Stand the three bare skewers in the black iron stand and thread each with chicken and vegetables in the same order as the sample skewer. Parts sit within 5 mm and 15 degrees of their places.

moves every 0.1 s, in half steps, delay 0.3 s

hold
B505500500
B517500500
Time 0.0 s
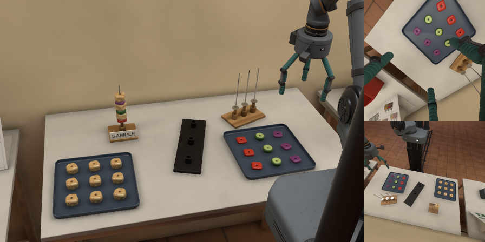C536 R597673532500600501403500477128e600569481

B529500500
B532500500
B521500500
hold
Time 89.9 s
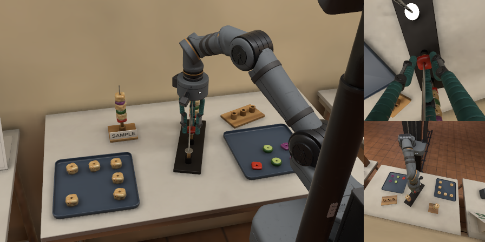C536 R511714537501600500408500460034e545621494

hold
hold
hold
hold
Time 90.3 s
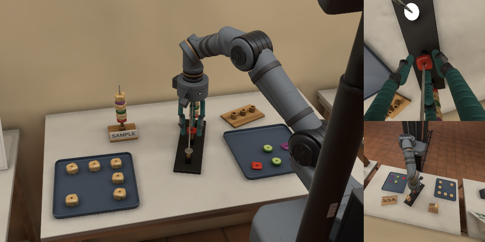C536 R511715537501600499408501460048e545621494

R500468500
R500432500
R500404500
R498394500500500500500
R493390495
R482392486
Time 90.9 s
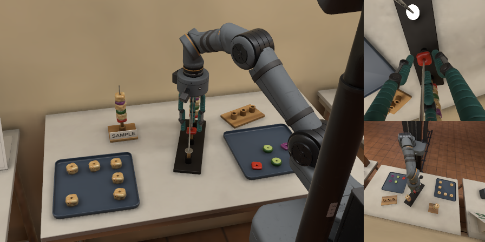C536 R511708537501600500408500460047e546618493

R463412469500498498500
R442438452
R424474439498496498500
R415506431498496500500
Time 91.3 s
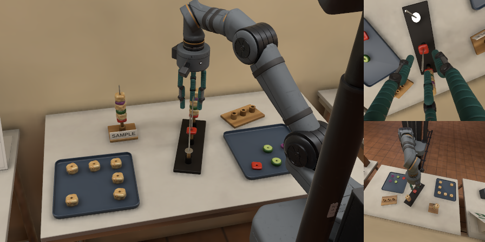C536 R509685536500600500408500460047e545614489

R415532431500496500500
R419544432502496500503
R423554435500496500500
R424560437500496502500
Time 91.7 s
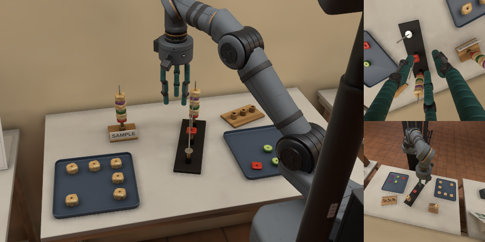C536 R494678524500600500409500458047e535614483

R426564441500494502500
R429566442502494502500
R429568444502496502500
R431570444502496502500
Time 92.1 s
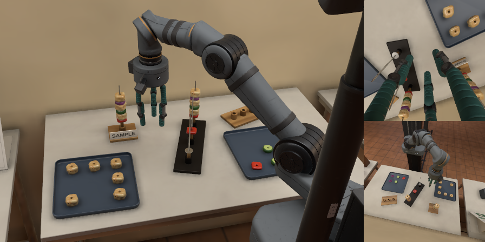C536 R480687512501600500410501455050e525617476

R435576447
R441580454500496502500
R457574468
R473560481
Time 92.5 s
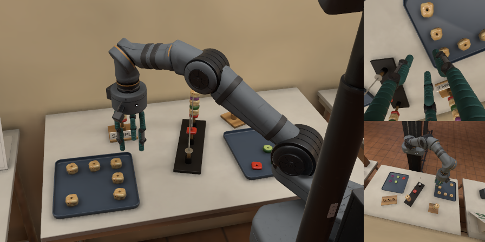C536 R463704498500600501412501452050e514625470

R487534492
hold
hold
hold
